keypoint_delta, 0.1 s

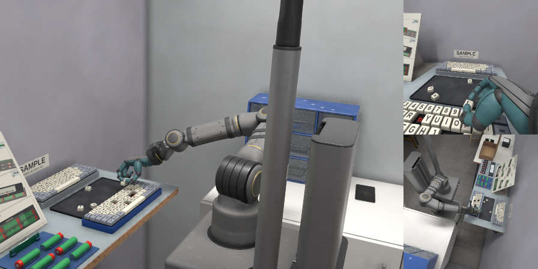R -225 582 1276, -40 74 -54, -80 0 60, 5, tips 15 25 91, 15 49 93, 6 37 58. Base. Camera 635, 1 31 95, 100 -4 0

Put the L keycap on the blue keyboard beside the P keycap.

R515506484526498488530498475t500503499i500497499m500500501 B500500500
